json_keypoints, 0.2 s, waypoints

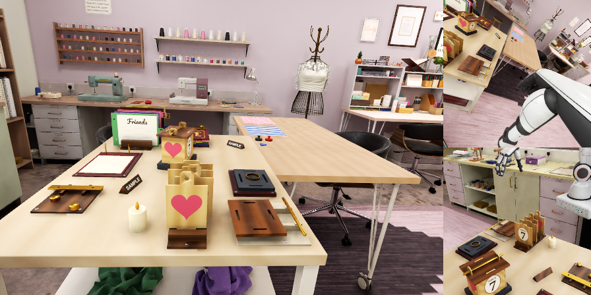R 435 -276 1105, 1 0 -100, 100 0 1, 136, tips 21 -16 175, 30 148 177, 6 149 178, -18 150 173, -40 147 146. Base. Camera 135 -13 1194, 93 19 -31, 21 -98 5
{"arm": {"points": [433.9, -276.2, 1225.5, 356.4, -275.9, 1105.1, 512.7, -276.1, 1105.9], "thumb": [21.2, -15.5, 175.3], "index": [29.9, 148.4, 177.0], "middle": [5.6, 149.1, 177.9], "ring": [-17.8, 149.7, 172.7], "little": [-39.9, 147.0, 145.9]}, "base": [0.0, 0.0, 0.000]}

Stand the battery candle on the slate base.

{"arm": {"points": [435.0, -273.2, 1225.8, 357.1, -273.3, 1105.7, 513.4, -273.4, 1105.9]}, "base": [14.3, 31.3, 0.047]}
